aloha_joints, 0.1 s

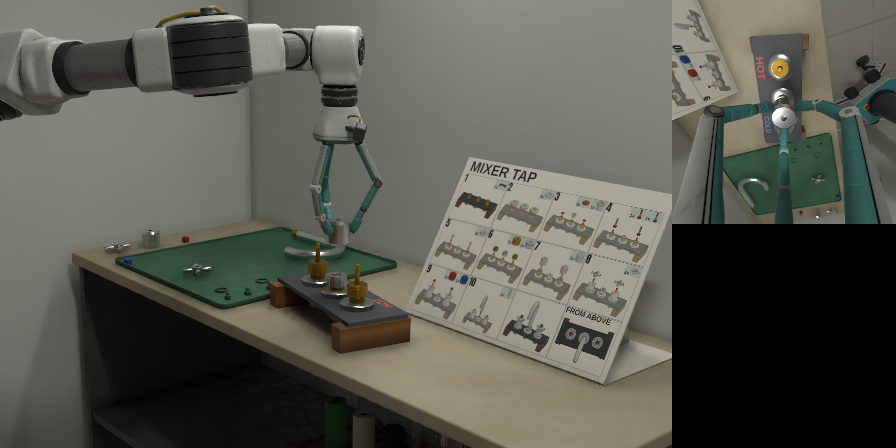R joints 61 104 -60 111 96 -87 -95, 348 -630 173, 0 0 -100, -24 97 0, 36, tips 0 -24 199, 21 12 198, -22 13 199. Torso joints 366. Base. Camera -1182 -1189 571, 91 34 -24, 35 -94 1
[1.057, 1.816, -1.046, 1.942, 1.682, -1.518, -1.659, 0.20, 0.000, -0.024, 0.199, 0.021, 0.012, 0.198, -0.022, 0.013, 0.199, 0.366, 0.000, 0.000, 0.000]

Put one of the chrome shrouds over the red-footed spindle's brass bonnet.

[1.051, 1.870, -1.072, 1.897, 1.697, -1.491, -1.788, 0.12, 0.000, -0.011, 0.196, 0.005, 0.003, 0.193, -0.004, 0.001, 0.193, 0.366, 0.000, 0.000, 0.000]
